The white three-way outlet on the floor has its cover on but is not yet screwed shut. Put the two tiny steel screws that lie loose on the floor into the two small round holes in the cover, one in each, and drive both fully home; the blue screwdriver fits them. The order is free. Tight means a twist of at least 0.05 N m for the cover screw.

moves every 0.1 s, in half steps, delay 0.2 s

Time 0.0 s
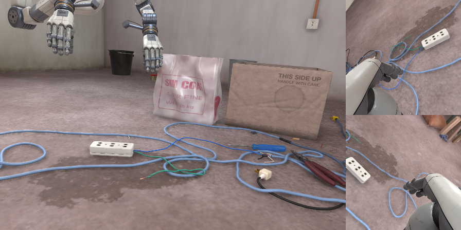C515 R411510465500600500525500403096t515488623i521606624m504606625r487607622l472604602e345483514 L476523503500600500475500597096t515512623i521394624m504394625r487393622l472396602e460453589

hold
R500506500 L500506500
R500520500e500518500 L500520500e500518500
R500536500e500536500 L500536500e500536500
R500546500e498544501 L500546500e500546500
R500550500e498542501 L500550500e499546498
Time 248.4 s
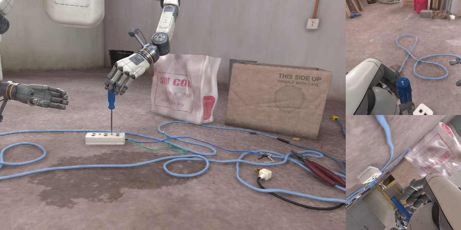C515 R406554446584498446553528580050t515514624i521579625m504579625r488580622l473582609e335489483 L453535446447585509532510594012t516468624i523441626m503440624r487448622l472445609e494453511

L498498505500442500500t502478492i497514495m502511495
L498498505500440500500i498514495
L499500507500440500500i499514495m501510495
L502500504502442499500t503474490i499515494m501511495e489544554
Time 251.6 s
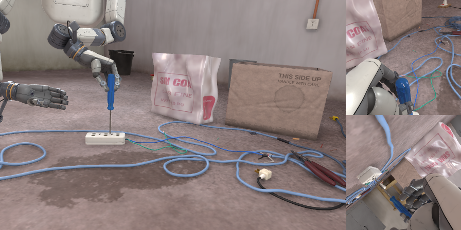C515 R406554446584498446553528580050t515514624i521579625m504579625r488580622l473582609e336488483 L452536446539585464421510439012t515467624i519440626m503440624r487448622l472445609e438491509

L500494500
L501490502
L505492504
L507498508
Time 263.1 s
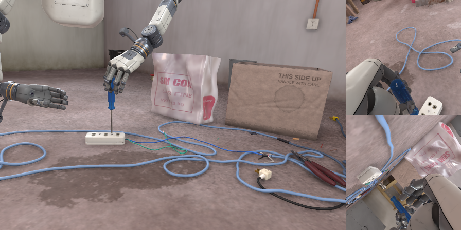C515 R405554446584498445553528580050t515514624i521579625m504579625r488580622l473582609e336488483 L452536445467594509548508587012t517467623i521441626m505439624r487448622l472445609e494449508

L498494501500542500500
L499488503502500499500
L501490502502454499500
L501496502500422500500
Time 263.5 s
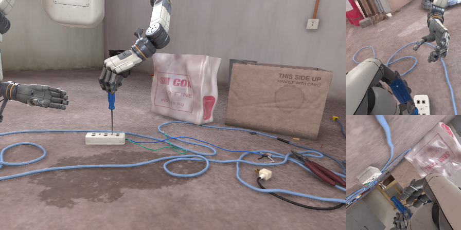C515 R406554446584498446553528580050t515514624i521579625m504579625r488580622l473582609e336488483 L452535446476594524585508553012t517467623i521441626m505439624r487448622l472445609e484454497

L502498504500408500500
L502496504500406500500t501472489m500516491
L498496501498406501500
L498496501497406499500e510492518
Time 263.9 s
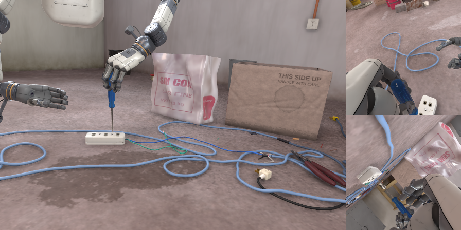C515 R406554446584498445553528580050t515514624i521579625m504579625r488580622l473582609e336488483 L452534446468594511550507586012t517467623i521441626m505439624r487448622l472445609e494448509

L499498503499404498500
L503502505504404498500
L500502504502402499500
L499502503499400498500
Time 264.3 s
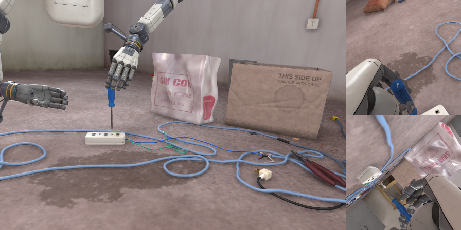C515 R406554446584498446553528580050t515514624i521579625m504579625r488580622l473582609e336488483 L452533445469594486481508598012t516467624i521441626m505439624r487448622l472445609e497446514

L498502501499396498500
L497502499501396497500e428564439
L496502497501398497500
L497500495499396498500e413554445
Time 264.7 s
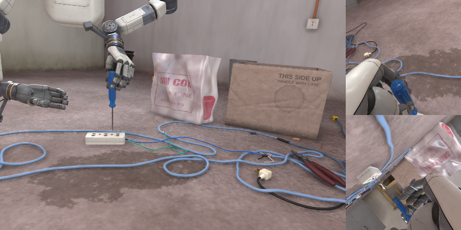C515 R406554446584498445553528580050t515514624i521579625m504579625r488580622l473582609e336488483 L453534446486594469419507558012t516467624i521441626m505439624r487448622l472445609e489459508

L497502495499396498500
L497500495499396498500
L496502500500420500500e426520470
L498502501500464500500
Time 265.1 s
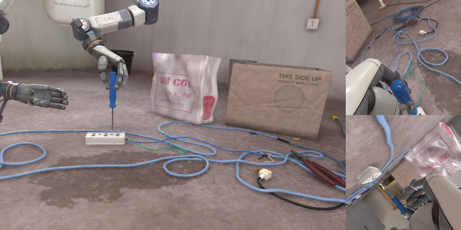C515 R406554446584498446553528580050t515514624i521579625m504579625r488580622l473582609e335489483 L453534445512594468401508485012t516467624i521442626m505439624r487448622l472445609e471470496

L501500497500492500500
hold
hold
hold
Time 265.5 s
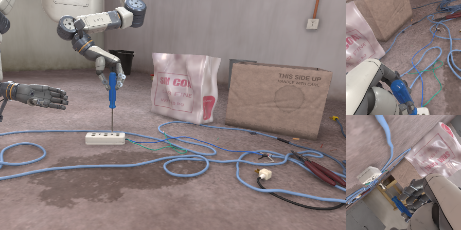C515 R406554446584498445553528580050t515514624i521579625m504579625r488580622l473582609e336488483 L453535446523594475413508451012t516467624i521442626m505439624r487448622l472445609e462473492

L501500497
L501502493
hold
L501502497
L502504499
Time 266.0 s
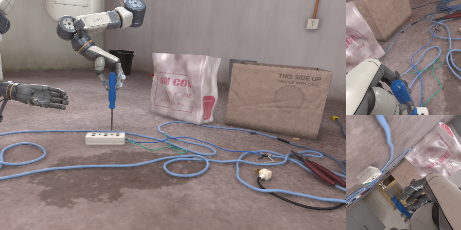C515 R406554446584498446553528580050t515514624i521579625m504579625r488580622l473582609e336488483 L453535445523594475413508451012t516467624i521442626m505439624r487448622l472445609e461473492

L500508500500508500500
L500506500500544500500
L501504502500582500500
L500504504500600500500e588468536
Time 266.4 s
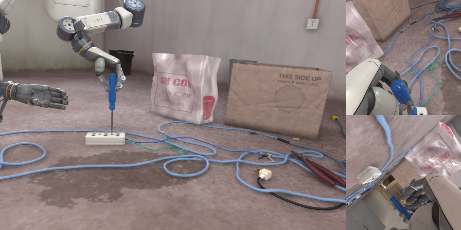C515 R406554446584498446553528580050t515514624i521579625m504579625r488580622l473582609e336488483 L453536444522594474412508453012t516467624i521442626m505439624r487448622l472445609e461473492

L498504505500604500500
L499504507503606501500e584448545
L499504507503604501500
L501504506501604502500e571438554
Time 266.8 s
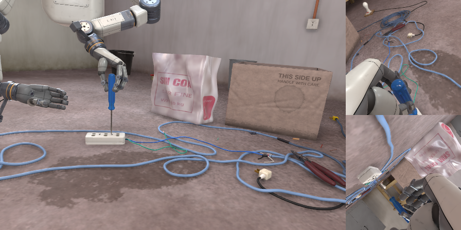C515 R406554446584497446553528580050t515514624i521579625m504579625r488580622l473582609e335489483 L453536444502594465402508518012t516467624i521441626m505440624r487448622l472445609e478467500

L500504504501604502500
L500504504500602500500
L502504504500600500500e526460527
L502504504500600500500t501471488
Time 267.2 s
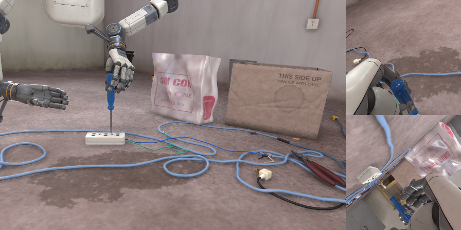C515 R406554446584497446553528580050t515514624i521579625m504579625r488580622l473582609e336489483 L452536445477594475443508582012t516467624i521441626m505440624r487448622l472445609e493454510

L502504504500600500500
L505504504500598500500
L504504503500598500500e477524467
L503506501500594500500
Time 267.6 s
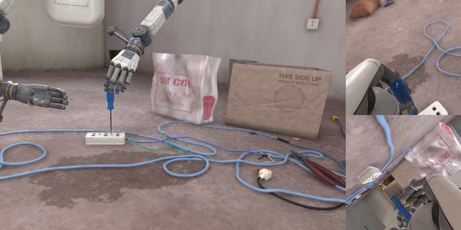C515 R406554446584498445553528580050t515514624i521579625m504579625r488580622l473582609e336489483 L451536446466594496513508599012t516467624i521441626m505440624r487448622l472445609e496447513

L503506501502594499500
L501502502500578500500
L501494502500544500500
L501488502500498500500
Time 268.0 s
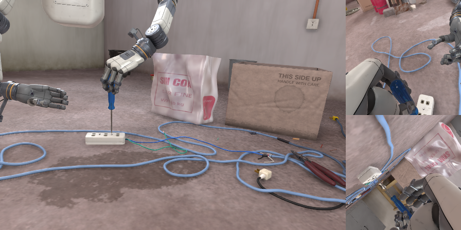C515 R406554446584498445553528580050t515514624i521579625m504579625r488580622l473582609e336488483 L452536446472594519573508567012t516467624i521441626m505440624r487448622l472445609e489452502

L499490498503448501500
L502496499503414501500
L500496500503402501500
L498496501500404500500
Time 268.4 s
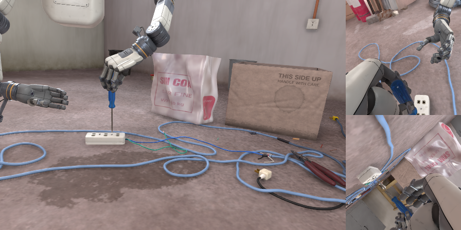C515 R406554446584498446553528580050t515514624i521579625m504579625r488580622l473582609e336489483 L452535447472594520575508566012t516467624i521442626m504439624r487448622l472445609e489451502

L498496501498404501500
L500496500498406501500e508494514
L501500502499406498500e499526514
L501504506503406496500
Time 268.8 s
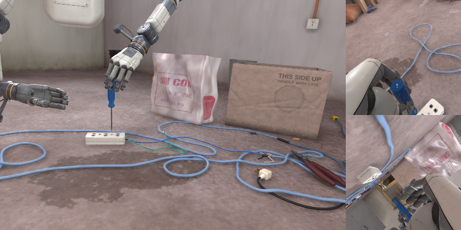C515 R406554446584498445553528580050t515514624i521579625m504579625r488580622l473582609e336489483 L452534446465594497512508599012t515467624i521442626m505439624r487448622l472445609e497445512

L498502501502402499500
L499502498500400500500e456556453
L499502498499398498500
L498500496501396497500e427560438
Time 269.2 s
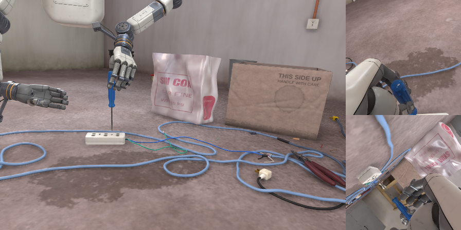C515 R406554446584498446553528580050t515514624i521579625m504579625r488580622l473582609e336488483 L452534446475594475443507582012t515467624i521442626m504439624r487448622l472445609e494452512

L498500496501396497500
L497500495499396498500
L499502494499396498500e409544454
L500502496499400498500
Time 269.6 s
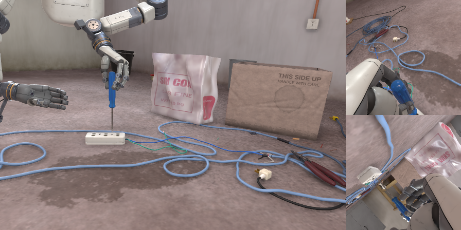C515 R406554446584498446553528580050t515514624i521579625m504579625r488580622l473582609e336489483 L453534445500594465402507520012t515467624i521442626m504439624r487448622l472445609e480465500

L499500498499434498500
L498502501500474500500
L500500500500496500500
hold
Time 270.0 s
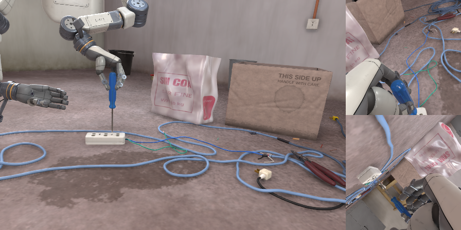C515 R406554446584498446553528580050t515514624i521579625m504579625r488580622l473582609e335489483 L453535445522594473411507454012t515467624i521442626m505439624r487448622l472445609e463473493

hold
L498502496
L498504496
L499506498
L500508500500508500500
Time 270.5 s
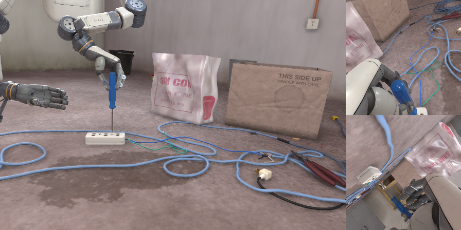C515 R406554446584498445553528580050t515514624i521579625m504579625r488580622l473582609e335489483 L453535445522594473412507452012t515467624i521442626m505439624r487448622l472445609e462473493

L500506500500544500500
L501504502500582500500e572476527
L502504504501600502500
L500504504503604501500
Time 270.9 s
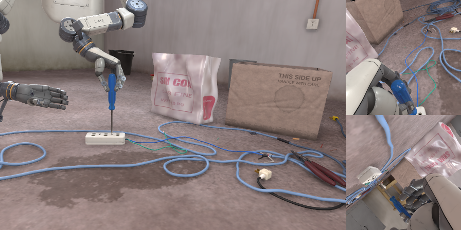C515 R406554446584498446553528580050t515514624i521579625m504579625r488580622l473582609e336489483 L453536445519594470407508465012t516467624i521442626m504439624r487448622l472445609e465473494

L501504506503604501500e583446548
L501504506501604502500
L500504504501606502500e571436554
L500504504500608500500
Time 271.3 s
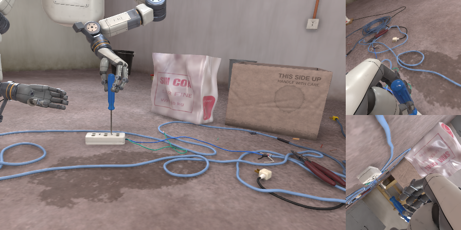C515 R405554446584498445553528580050t515514624i521579625m504579625r488580622l473582609e336489483 L452536444494594466408508538012t516467624i521442626m504439624r487448622l472445609e483463502

L500504504500604500500
L502504504500600500500e524460523
L504504503500598500500
L504504503500596500500
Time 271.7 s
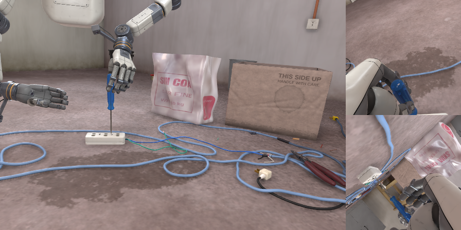C515 R406554446584498445553528580050t515514624i521579625m504579625r488580622l473582609e336489483 L451536445471594480461508592012t516467624i521442626m504439624r487448622l472445609e495451513

L504504503500596500500
L504504503500594500500
L503504501500594500500
L503504501500590500500
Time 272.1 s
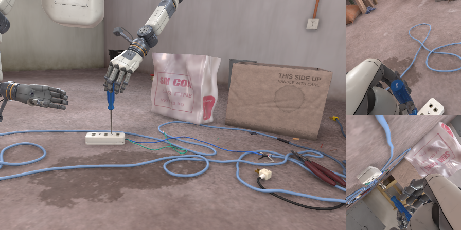C515 R406554446584498445553528580050t515514624i521579625m504579625r488580622l473582609e336489483 L452536446466594503530508595012t516467624i521441626m504440624r487448622l472445609e496448511

L500504500500580500500t501470487i499516494m500515492
L500496500500550500500
L501488502502512499500
L500488500502464499500
